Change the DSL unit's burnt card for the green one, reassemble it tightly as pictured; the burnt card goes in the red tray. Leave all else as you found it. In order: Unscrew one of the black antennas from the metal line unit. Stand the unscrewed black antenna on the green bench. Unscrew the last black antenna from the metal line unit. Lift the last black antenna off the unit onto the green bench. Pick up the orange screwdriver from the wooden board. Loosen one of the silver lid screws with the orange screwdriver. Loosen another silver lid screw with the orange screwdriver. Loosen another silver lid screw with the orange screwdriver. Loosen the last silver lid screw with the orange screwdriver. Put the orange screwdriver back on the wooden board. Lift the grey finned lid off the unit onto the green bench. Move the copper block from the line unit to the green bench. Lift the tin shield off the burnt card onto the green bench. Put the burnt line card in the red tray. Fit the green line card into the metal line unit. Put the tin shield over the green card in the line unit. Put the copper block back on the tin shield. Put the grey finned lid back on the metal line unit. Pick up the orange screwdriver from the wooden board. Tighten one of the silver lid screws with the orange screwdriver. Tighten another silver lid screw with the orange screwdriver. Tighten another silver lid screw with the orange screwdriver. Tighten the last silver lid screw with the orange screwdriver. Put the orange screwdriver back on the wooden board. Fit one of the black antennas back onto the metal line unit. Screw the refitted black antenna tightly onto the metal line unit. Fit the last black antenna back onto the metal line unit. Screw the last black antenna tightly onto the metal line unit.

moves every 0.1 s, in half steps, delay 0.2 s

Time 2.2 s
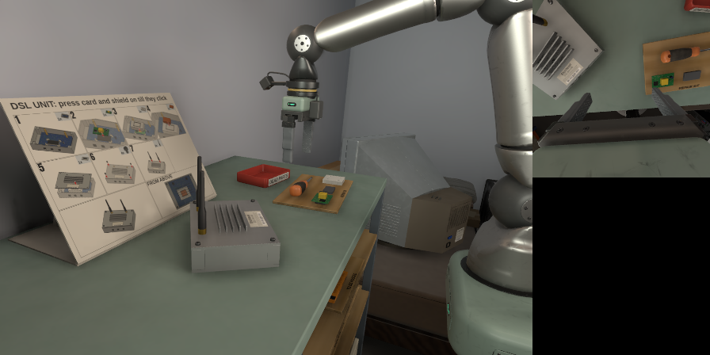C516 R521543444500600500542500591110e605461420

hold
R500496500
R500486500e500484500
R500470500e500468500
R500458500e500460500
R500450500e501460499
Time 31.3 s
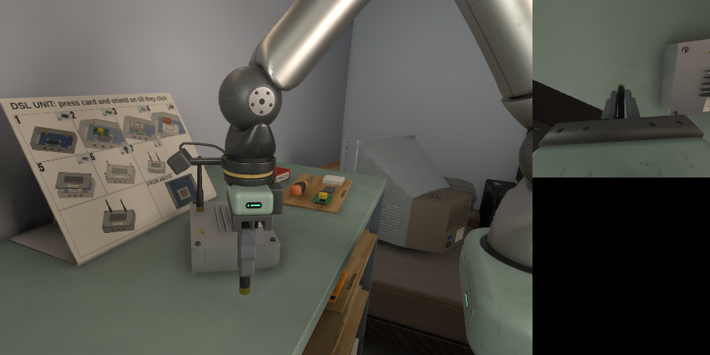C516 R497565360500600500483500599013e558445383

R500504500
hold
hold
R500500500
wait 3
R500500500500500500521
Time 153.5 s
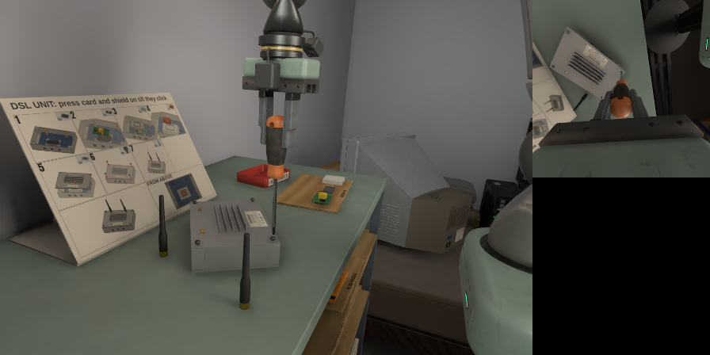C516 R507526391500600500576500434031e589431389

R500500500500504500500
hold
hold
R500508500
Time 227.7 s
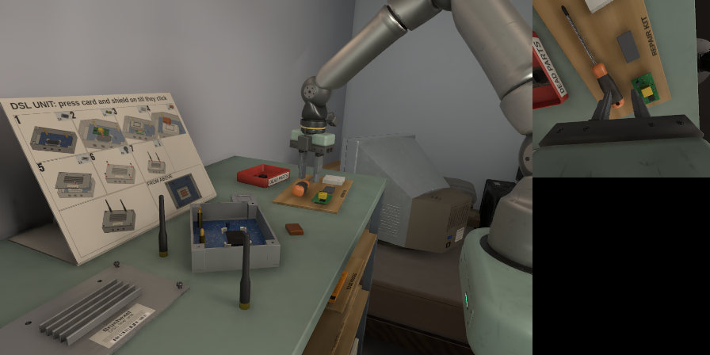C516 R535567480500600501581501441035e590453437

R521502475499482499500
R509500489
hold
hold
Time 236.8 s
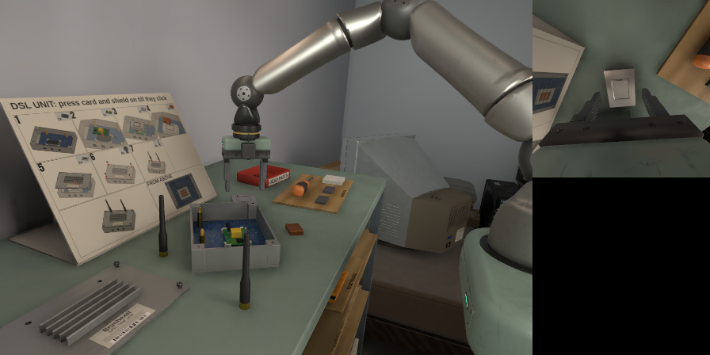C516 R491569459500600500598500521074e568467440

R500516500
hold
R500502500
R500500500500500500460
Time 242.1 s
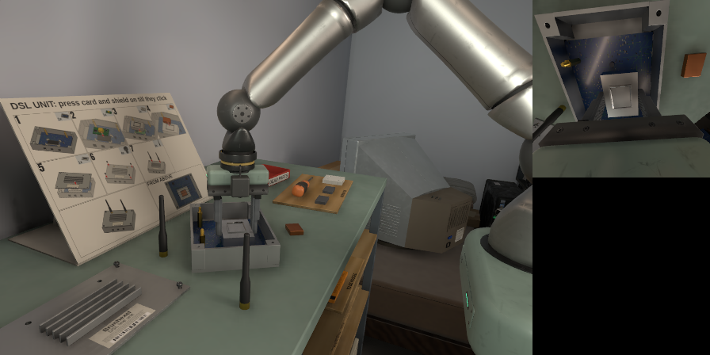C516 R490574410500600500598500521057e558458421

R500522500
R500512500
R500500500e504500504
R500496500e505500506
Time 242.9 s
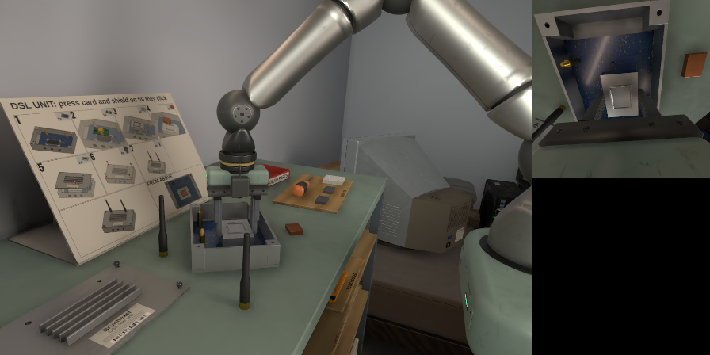C516 R490575410500600500598500521057e559458421

R500470500
R506446503500500500472
R529438514
R557448532
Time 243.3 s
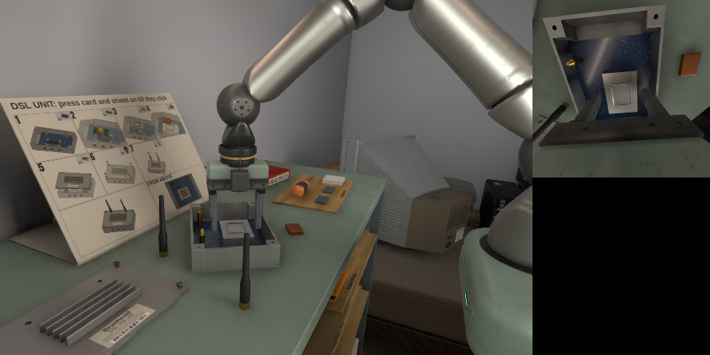C516 R490570410500600500598500521074e560457421

R584472547e576458506
R601498554e577464510
R601518554e565476508
R587530545e546486509
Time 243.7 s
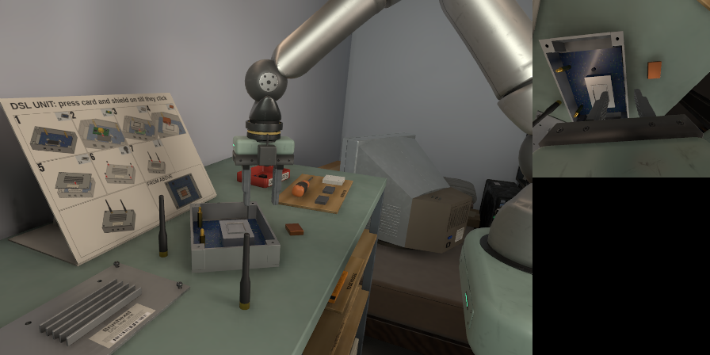C516 R504561418500600500598500521046e573448420

R553544528e515504516
R522548512
R506536503
R501516501
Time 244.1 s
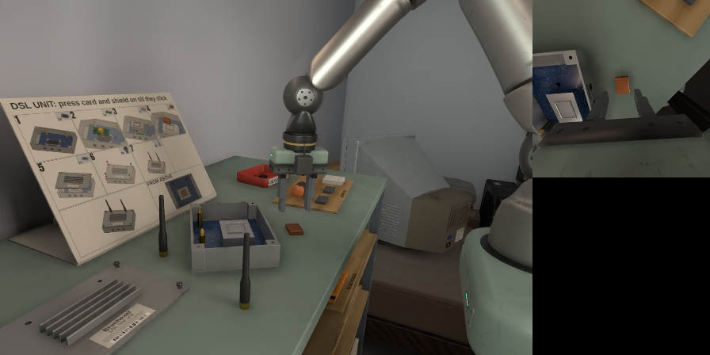C516 R519567426500600500598500521046e583445422

hold
R499500499
hold
R500500500
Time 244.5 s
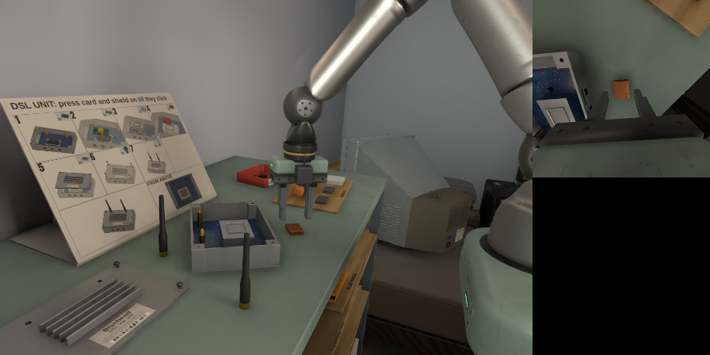C516 R520572426500600500598500521046e581447424

R500504500
R500522500
R500538500
R500532500
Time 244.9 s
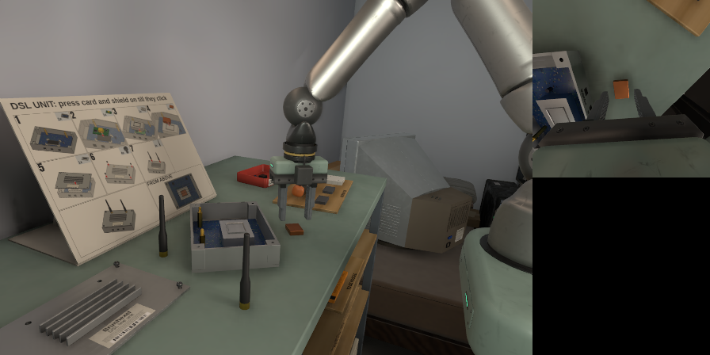C516 R520572426500600500598500521046e581447424

R500514500
R500504500
hold
hold
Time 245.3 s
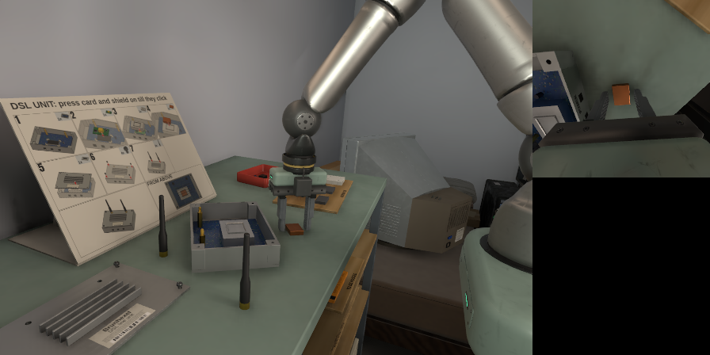C516 R520578426500600500598500521046e577450426

R500500500500500500460
R500500500500500500460
R500500500500500500463
hold
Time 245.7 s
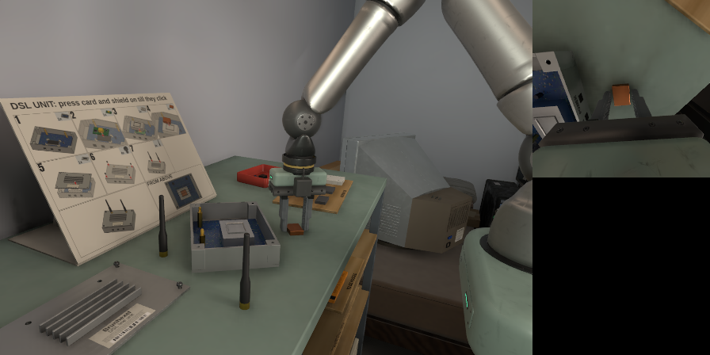C516 R520579426500600500598500521030e577450426

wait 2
R500496500
R500488500
R500466500
R496444498
R479430489e526476478
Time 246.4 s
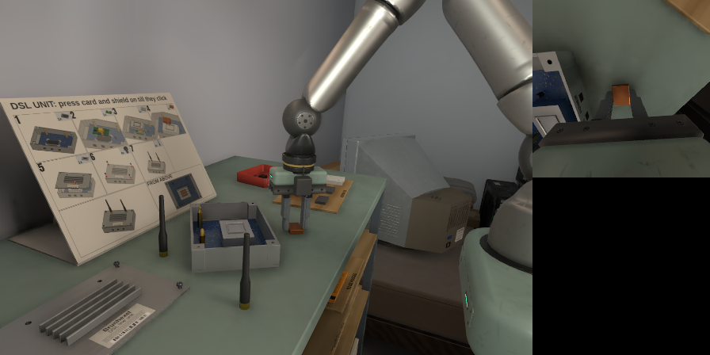C516 R520578426500600500598500521029e578449426

R457432477e508486482
R427458462e471506489
R402486449e436526496
R397500448e427534497
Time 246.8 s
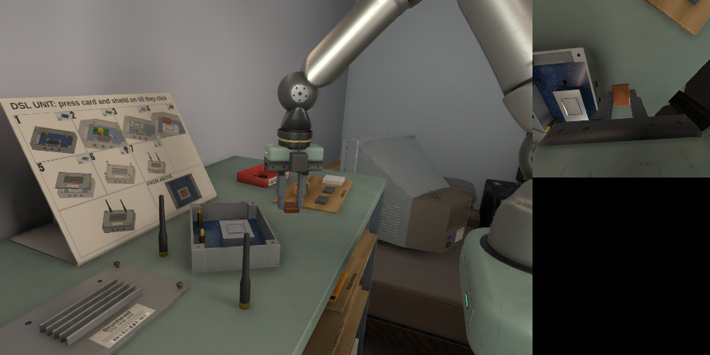C516 R515564424500600500598500521029e582444421

R410504452e431534496
R436518466
R464532482
R486526494
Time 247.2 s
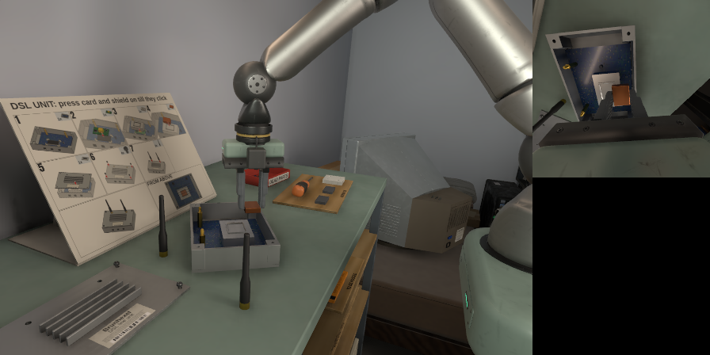C516 R497562414501600500598499521029e567451420

R497512497
hold
hold
hold
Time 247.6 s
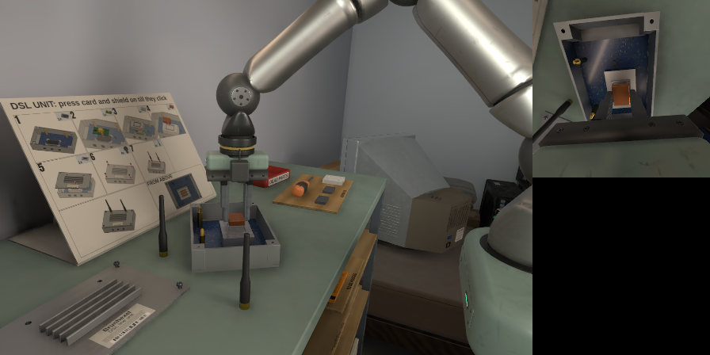C516 R490567410500600500598500521029e562455420

R500506500
R500512500
R500514500
R501510501
R500508500
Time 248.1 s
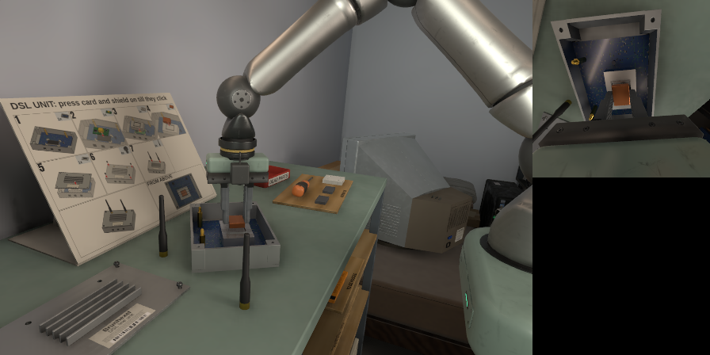C516 R490569410500600500598500521029e561456420

hold
R500504500
hold
hold
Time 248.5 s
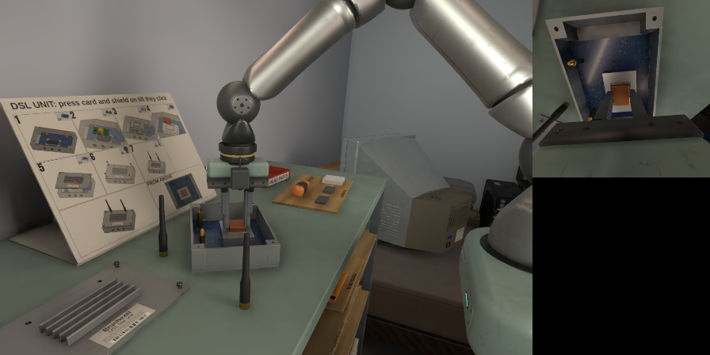C516 R490571410500600500598500521029e560456421

R500500500500500500517
hold
hold
hold
R500484500
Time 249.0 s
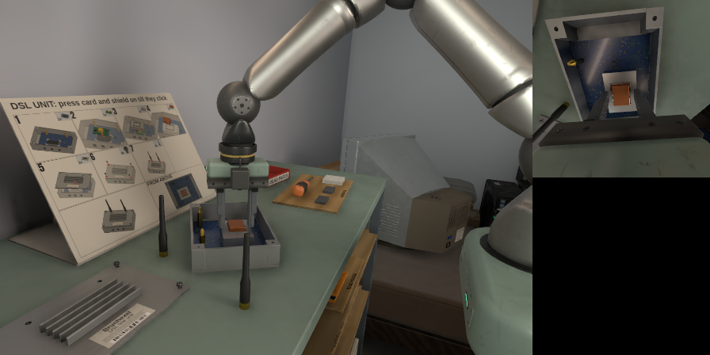C516 R490571410500600500598500521046e560456421

R500454500
R497424497e530472488
R492404491500502500500e535468482
R474414466500510500522e511478471
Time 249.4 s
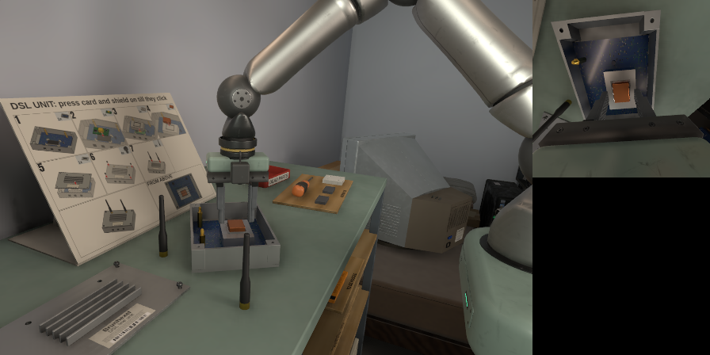C516 R490568410500600500598500521046e562454419

R449450430500520500500e470498465
R427482406500530500500e439518458
R422496398500534500500e428530452
R422498398500536500500
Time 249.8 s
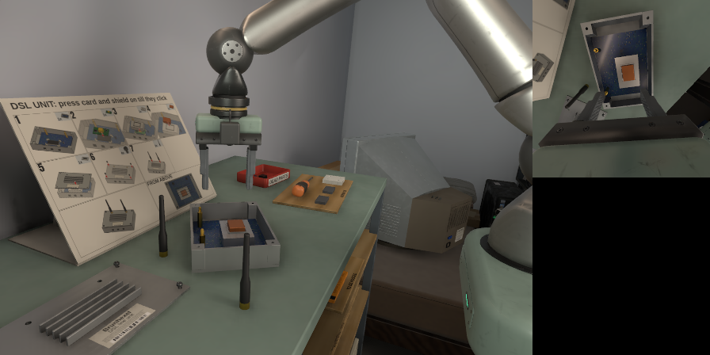C516 R484549402499600500599500513068e564450414

R422500398500538500500
R421500396500538500500
R421498396500536500500e431552433
R425504401500532503500e436558434
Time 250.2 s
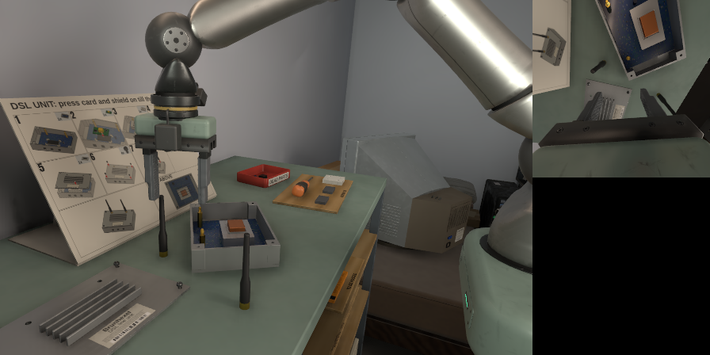C516 R467549379500600500599500485068e548457402

R432518408500526503500e440564432
R448544431500518500500
R472580466
R492592491500502503500
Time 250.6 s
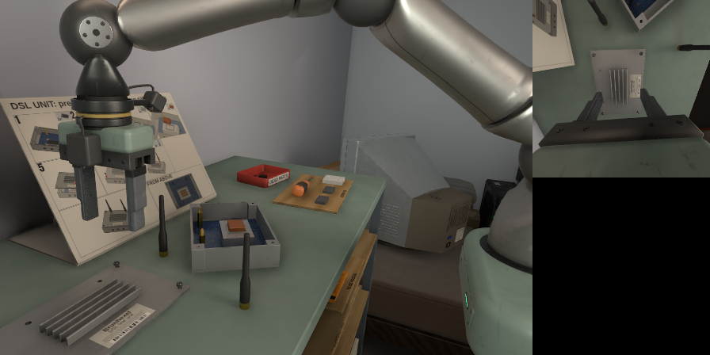C516 R452549360500600500593500464068e533471386

R500578500
R501552501
R499526501500500500500
R500508500
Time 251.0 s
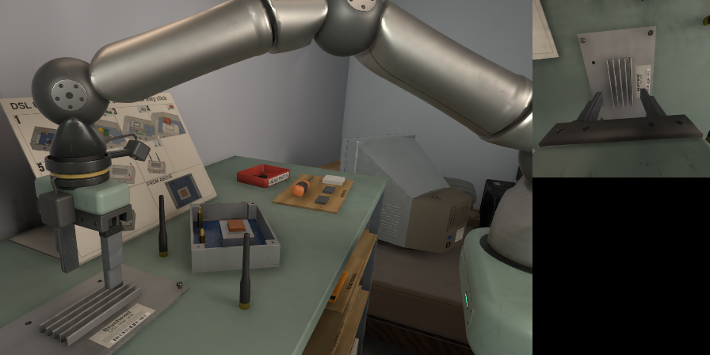C516 R447567352500600500591500458068e527480382

hold
hold
hold
hold
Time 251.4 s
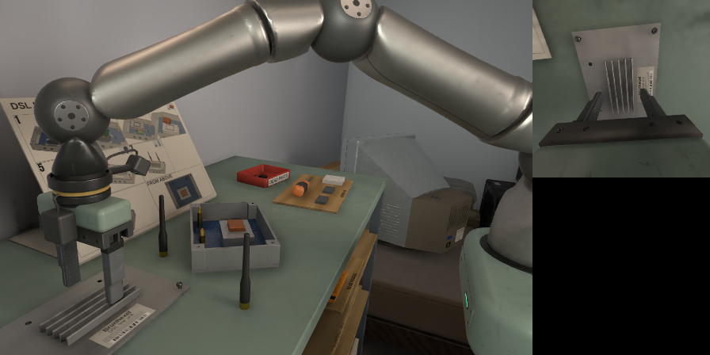C516 R447571353500600500591500458068e527481382

R500526500
R500550500e490524504
R500542500e490522507
R500516500
R500502500
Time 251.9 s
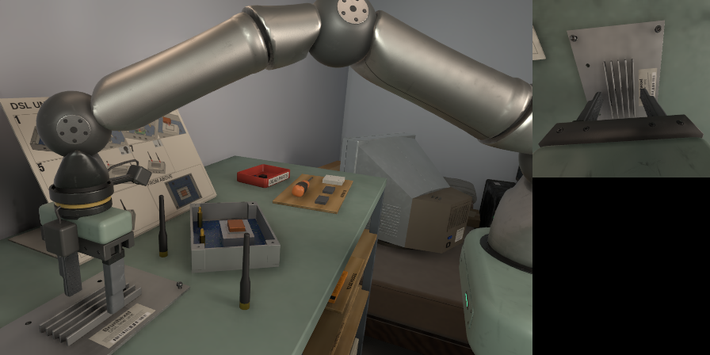C516 R447576352500600500591500458068e526484382

hold
R501500501500500500460
R500500500500500500460
R500500500500500500460
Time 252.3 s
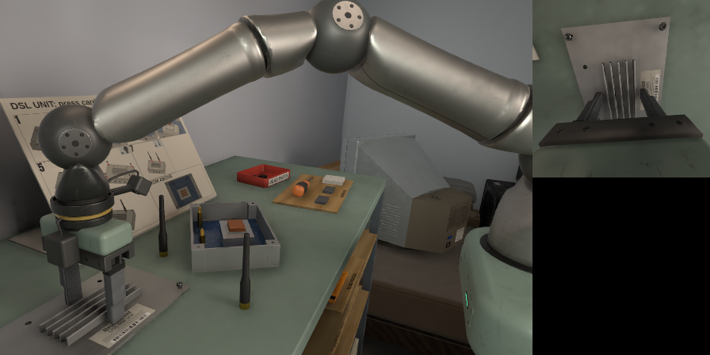C516 R447578353500600500591500458068e525485383

R500500500500500500490
R500500500500500500490
R500500500500500500490
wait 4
R500496500
R500488500
R500462500
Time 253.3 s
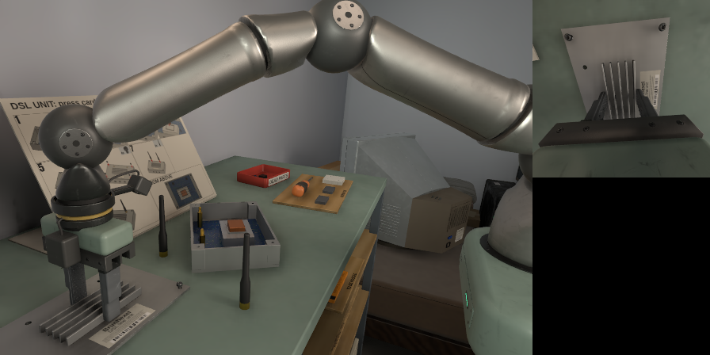C516 R447578353500600500591500458051e525485383

R500432500
R499398499
R501378501
R505376509500498500500e527454505
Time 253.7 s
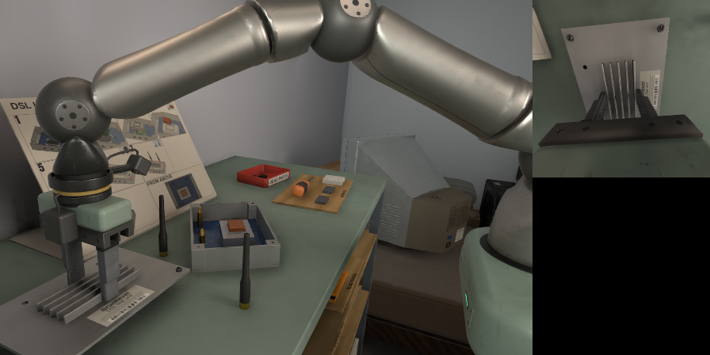C516 R447568353500600500591500458051e527481383

R515390522500494500500e530456518
R536428557500484500500
R559464587500474500500
R571486606500468500500
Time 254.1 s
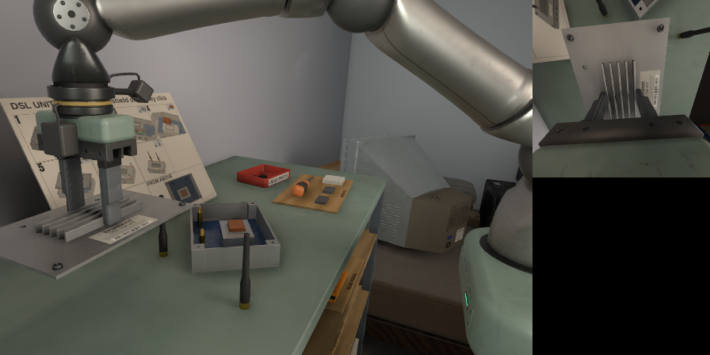C516 R448546355500600500592500460051e533471384

R574492606499464499500
R574492606499464499500e568456568
R572492608500464500500e570462564
R572492608501464499500e570466555
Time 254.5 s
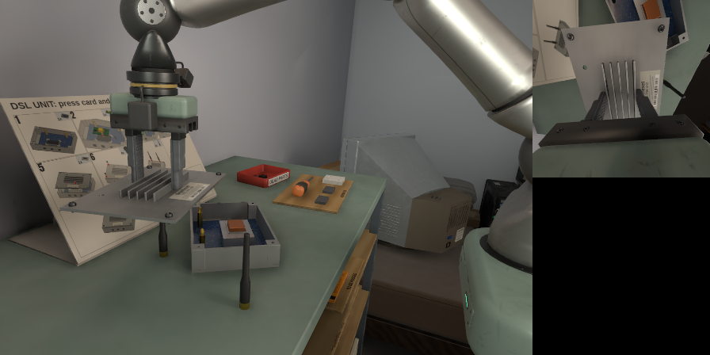C516 R464541379500600500599500486051e547457398

R572494605501466499500e569470548
R567506596500472500500
R558524583500478500500
R533560548500488497500
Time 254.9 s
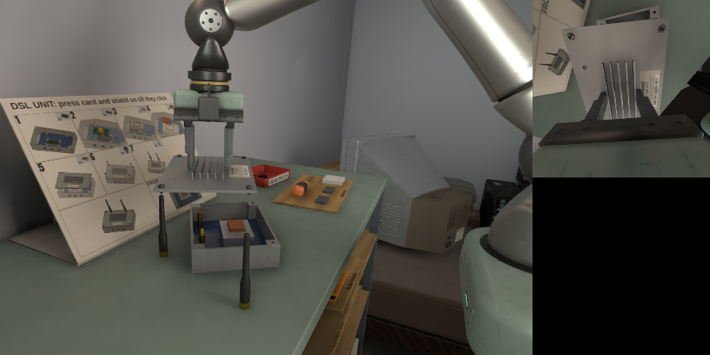C516 R480540403499600500599501513051e563449411

R512590519
R501588501e471532521
R500562500
R500532500
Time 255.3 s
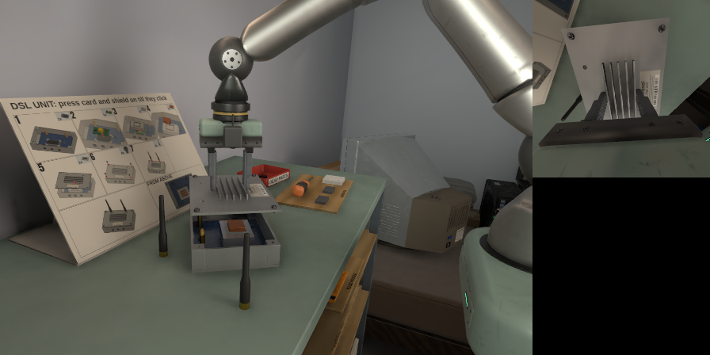C516 R486555412501600500598499521051e565451418

R500512500
hold
R500498500
hold
